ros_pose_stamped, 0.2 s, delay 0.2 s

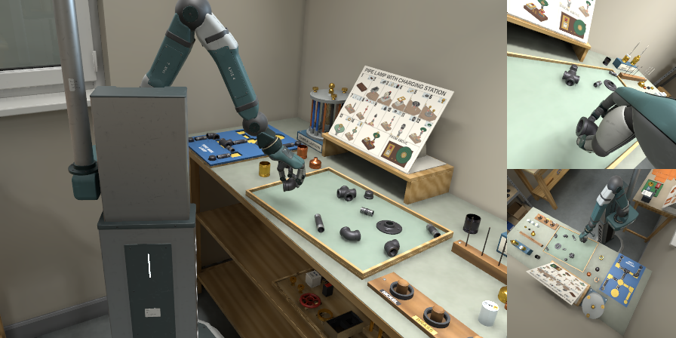R 20 -436 88, 17 -6 -98, -38 -93 -1, 13, tips 16 28 124, 15 66 125, 7 45 63. Base. Camera -1307 -174 743, 91 -10 -41, -9 -100 3
pose: {position: {x: 0.0197, y: -0.4360, z: 0.0877}, orientation: {x: 0.977, y: -0.193, z: 0.091, w: 0.013}}
gripper: {position: 0.0130}
thumb: {thumb_x: 0.0156, thumb_y: 0.0278, thumb_z: 0.1240}
index: {index_x: 0.0153, index_y: 0.0665, index_z: 0.1247}
middle: {middle_x: 0.0067, middle_y: 0.0451, middle_z: 0.0631}
base: {forward: 0.0000, left: 0.0000, turn_left: 0.000}

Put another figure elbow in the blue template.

pose: {position: {x: 0.0439, y: -0.4466, z: 0.0892}, orientation: {x: 0.980, y: -0.172, z: 0.095, w: 0.009}}
gripper: {position: 0.0000}
thumb: {thumb_x: 0.0166, thumb_y: 0.0459, thumb_z: 0.1192}
index: {index_x: 0.0176, index_y: 0.0491, index_z: 0.1200}
